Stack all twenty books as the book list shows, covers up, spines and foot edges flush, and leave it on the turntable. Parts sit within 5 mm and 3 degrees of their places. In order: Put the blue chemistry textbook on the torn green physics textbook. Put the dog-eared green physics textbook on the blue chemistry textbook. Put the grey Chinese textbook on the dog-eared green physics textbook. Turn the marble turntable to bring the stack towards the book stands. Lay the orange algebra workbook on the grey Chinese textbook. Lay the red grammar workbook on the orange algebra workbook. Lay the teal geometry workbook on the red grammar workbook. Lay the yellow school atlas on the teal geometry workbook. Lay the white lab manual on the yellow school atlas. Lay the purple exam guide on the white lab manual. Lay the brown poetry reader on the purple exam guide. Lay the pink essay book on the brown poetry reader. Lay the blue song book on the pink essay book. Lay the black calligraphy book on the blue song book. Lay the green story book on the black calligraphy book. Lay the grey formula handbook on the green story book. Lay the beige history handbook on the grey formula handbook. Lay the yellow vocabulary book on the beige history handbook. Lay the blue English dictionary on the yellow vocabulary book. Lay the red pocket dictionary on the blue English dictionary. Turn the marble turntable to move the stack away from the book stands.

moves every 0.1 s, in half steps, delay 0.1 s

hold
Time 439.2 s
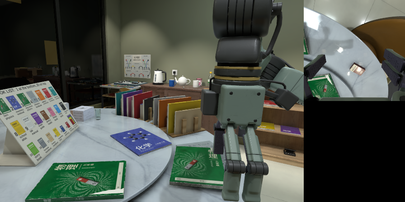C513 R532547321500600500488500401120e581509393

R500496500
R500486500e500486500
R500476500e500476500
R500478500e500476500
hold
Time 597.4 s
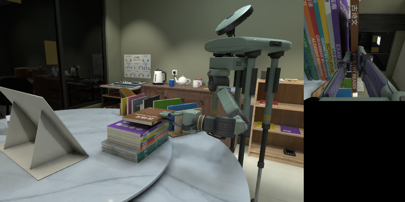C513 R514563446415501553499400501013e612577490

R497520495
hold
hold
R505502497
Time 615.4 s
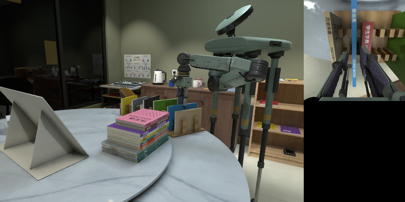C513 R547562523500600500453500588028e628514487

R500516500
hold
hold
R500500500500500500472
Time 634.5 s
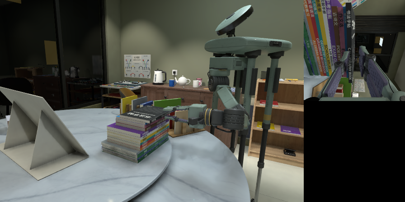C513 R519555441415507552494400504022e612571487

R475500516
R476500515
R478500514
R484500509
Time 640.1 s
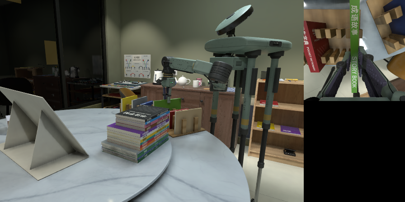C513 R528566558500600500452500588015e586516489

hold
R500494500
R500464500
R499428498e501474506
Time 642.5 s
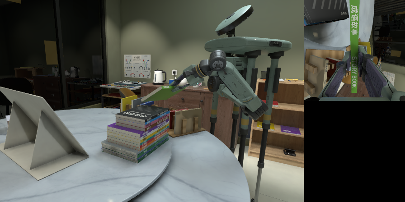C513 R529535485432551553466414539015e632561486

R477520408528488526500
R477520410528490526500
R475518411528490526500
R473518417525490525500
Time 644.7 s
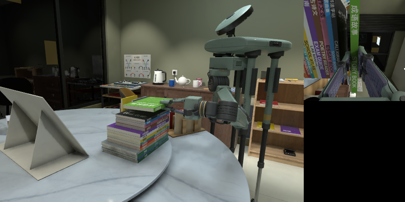C513 R514550446415501553499400501015e611573488

R489534488501498502511
R496520497
hold
hold
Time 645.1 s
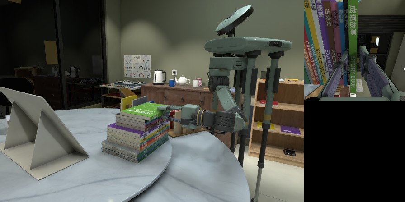C513 R513555444415500552500400500026e610574488

R505502497
R527502483
R547498470499500498500
R540482476495500491500
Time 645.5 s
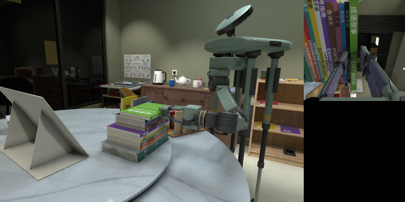C513 R516555442415500552500400500026e610574488

R513468495492500486500
R489474508492500489500
R478490514
R472500515
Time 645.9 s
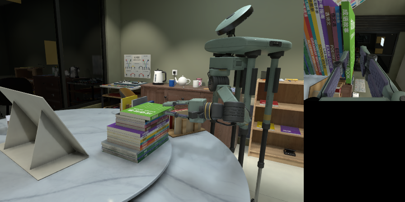C513 R518551441415509552493400505026e613568486

R473500517
R476500515
R482500512
R489500506
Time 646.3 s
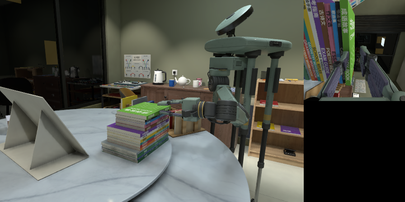C513 R513550444415509552493400505026e611569487

R498500501
R519494492
R539482488498500496500
R551460506494500489500
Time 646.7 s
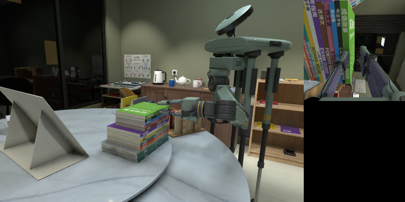C513 R516549443415510552492400505026e613568486

R552442533490500481500
R547436550486500478500
R540444544488500482500
R524466528493500488500
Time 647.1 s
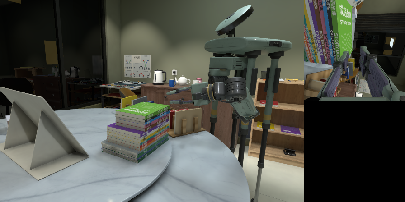C513 R525538450417524550480403513026e621565486

R510488510
hold
hold
hold
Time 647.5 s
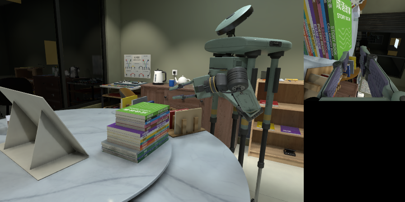C513 R527536452418528549476404514026e625563485

hold
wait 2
R489504538493502492505
R476508579488500482500
R468514606484500475500e516506505
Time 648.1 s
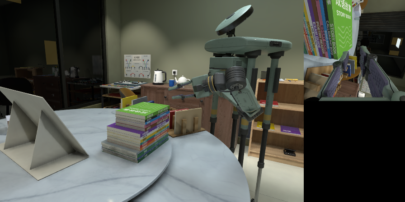C513 R525536457419532549473405517028e626563485

R468518608486500474500
R468520608487500475500
R467520611484500475500
R468516608484500475500
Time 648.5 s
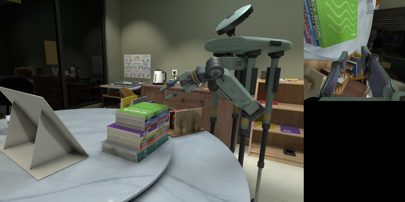C513 R518540482427553543454415527031e629561486

R465518612484502475500
R466518609487502475500
R466520609487500475500
R465518608485500476500
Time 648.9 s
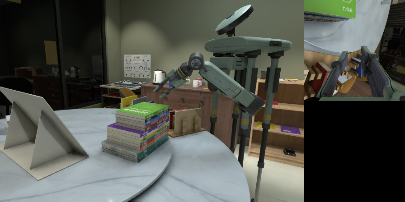C513 R511544502437568538442427535031e626554484

R463518609485500476500
R463518609485500476500
R465518608485500476500e411430503
R465516608487500475500
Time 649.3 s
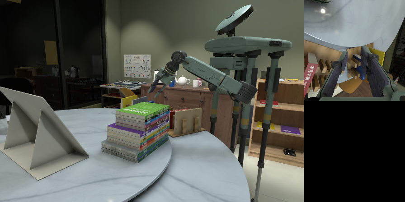C513 R504548524450582529430442542031e614540482

R465518608487500475500
R463518609485500476500
R465516608485502476500
R463516609485500476500
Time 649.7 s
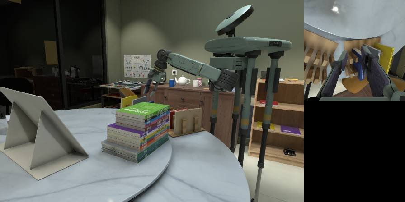C513 R496551546466592520421460547031e592525485

R462518607485500476500
R463518609485500476500e377460580
R463516609487500475500
R462516607488500477500
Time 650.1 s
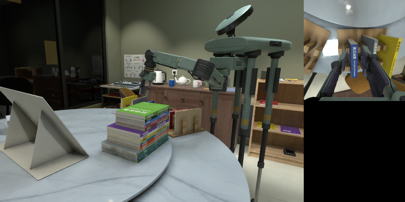C513 R488556571485598509416483551031e561512504

R464516601486500478500
R469516590488500482500
R476514570491500487500
R489508538494500494500
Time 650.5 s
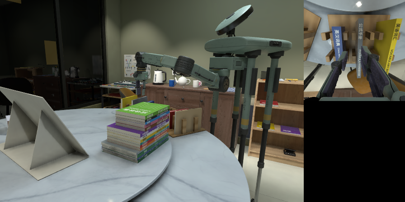C513 R482558588498600501414498551031e546509520

hold
hold
R499500498
R497502499
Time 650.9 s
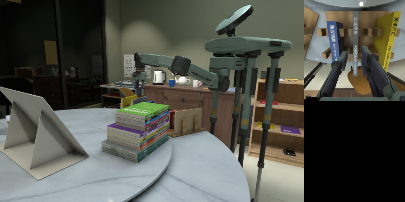C513 R481559591500600499414500552031e542509526

R496518500502500499500
R495534498
R495544498
R497540499501500502500
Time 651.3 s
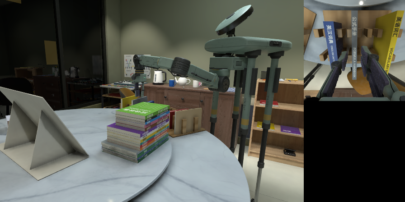C513 R480563591500600500414500552031e542511526

R498532501
R500526500
R500516500
hold
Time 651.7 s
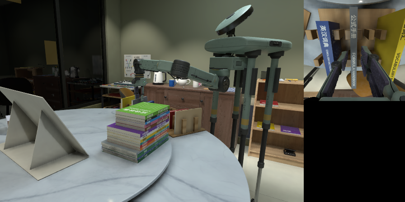C513 R480570591500600500414499552031e541514525

hold
R501500502500500500469
hold
R500500500
hold
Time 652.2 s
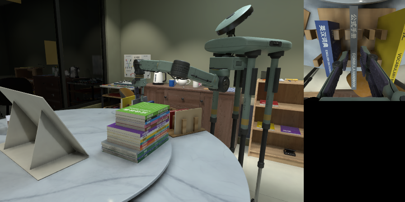C513 R480570591500600500414499552024e541515524

hold
hold
hold
hold
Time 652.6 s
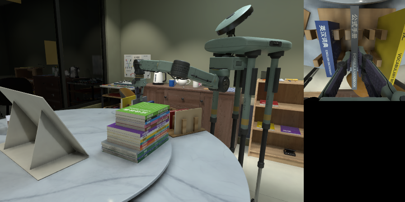C513 R480570591500600500414499552013e541515524

R500494500
R500462500
R500424500
R500396500
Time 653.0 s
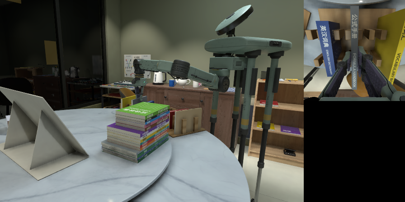C513 R480568591500600500414500552013e541513525

R503390494501500502500e511456512
R513408466505500509500e533468473
R526434434510500515500
R534458407514500522500
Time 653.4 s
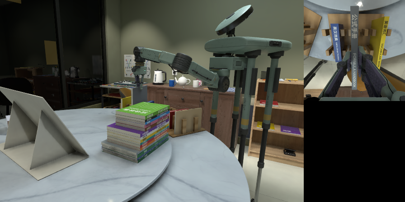C513 R481547589497600502414497552013e545505525

R535470397515500524500
R538484393516500525500
R537492396518500525500e607550404
R539496391516500525500e614566409
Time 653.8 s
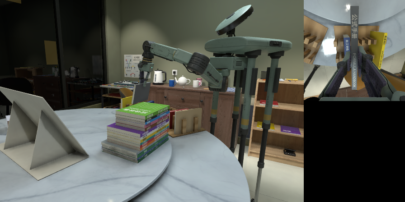C513 R488541569480597512417477550013e565507504

R538496393516500525500
R538496393516500525500
R537496391517500527500
R534496391517500527500
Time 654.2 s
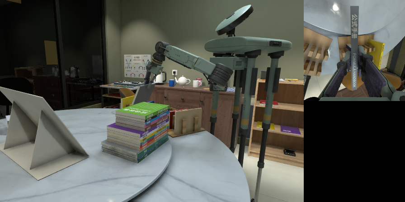C513 R496540547462589523423455546013e589521487

R535496392517500527500
R534496391517500527500
R534496391517500527500
R532496392517500527500e567596507
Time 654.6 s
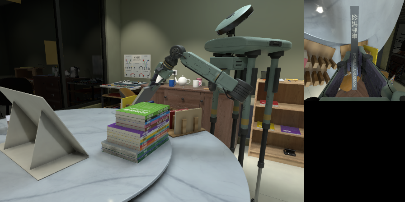C513 R503539524445577534434436540013e610540482

R532494390518500529500
R530496391518500529500
R530496391518498529500
R529496389519498531500
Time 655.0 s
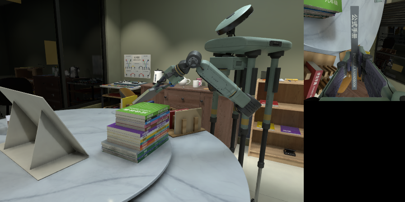C513 R510539502432559542449420531013e622558484

R525498391519500531500
R523500387519500531500
R522502386520500533500
R519502392519498531500
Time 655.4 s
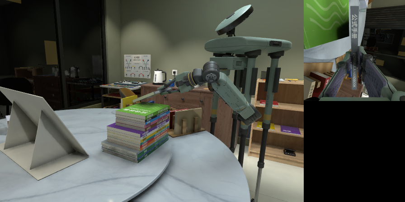C513 R516538479421537549468407519013e625570488

R517504397519498531500
R513504411517498527500
R509504427514500522500
R502500462507500512500
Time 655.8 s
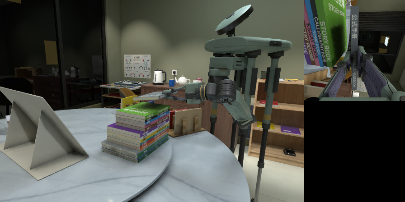C513 R520539457416512552489401506013e620574489

R500498487
hold
hold
hold
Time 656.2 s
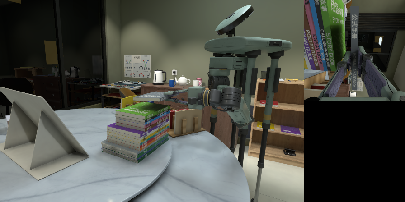C513 R520540452415507552494400503013e618573488

hold
R489514492502500504500
R479532482504500507500
R473544476505500509500
R476544477505500509500
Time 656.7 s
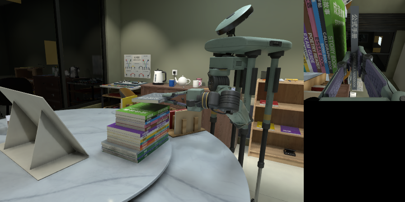C513 R517544450415504553497400502013e614574489

R483538486
R492532493501500502511
R496518497
hold
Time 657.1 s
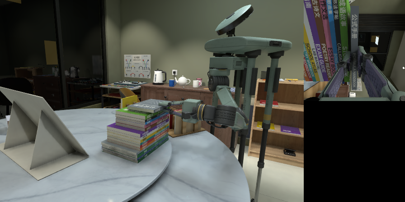C513 R514551447415500553500400500013e611575489

hold
R505500497
R527502483
R548498472
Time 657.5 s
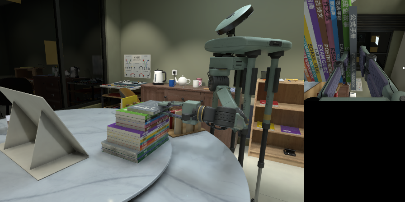C513 R515552447415500553500400500024e611576489

R541484475496498493500
R513472495492498486500
R489476508493500488500
R478492514
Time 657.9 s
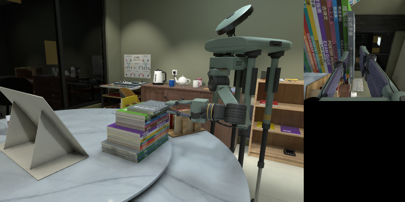C513 R521549443415505552495400503024e615571487

R472500515499500498500
R473502517
R476500515
R480500513
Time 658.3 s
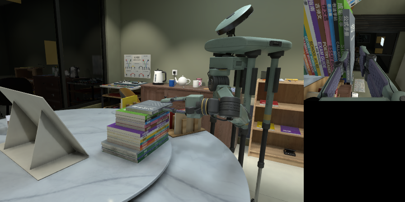C513 R516548446415509552493400504024e613571487

R489500508
R497498504
R518494491
R534484484499500498500
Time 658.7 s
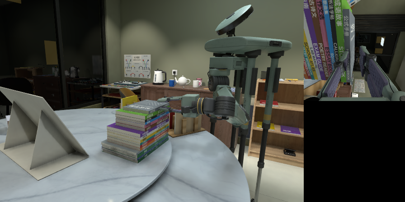C513 R514548448415509552493400504024e612572488

R546462498493500490500
R548440522488500482500
R544434535486500478500
R536442533489500479500
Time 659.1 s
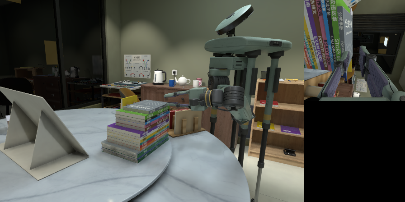C513 R522540448416516551486401509024e618567486

R520466521492502486500
R507488508
R500500500
R500500500501500502500
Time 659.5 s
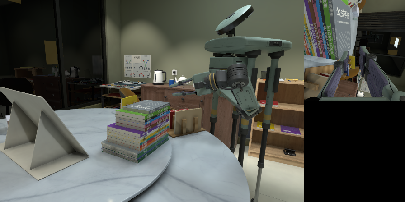C513 R527533453418528550476404515024e623561485

hold
hold
R514506522491504491506
R530514547481510481500
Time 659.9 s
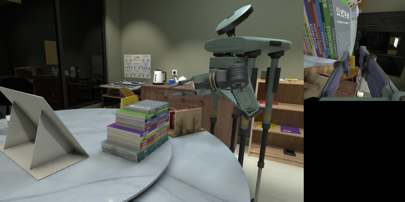C513 R527533453418527550477404514024e623561485

R541520564472512474500e535490502
R539524563472512474500e531494504
R537528564472514474500
R538528566471516472500
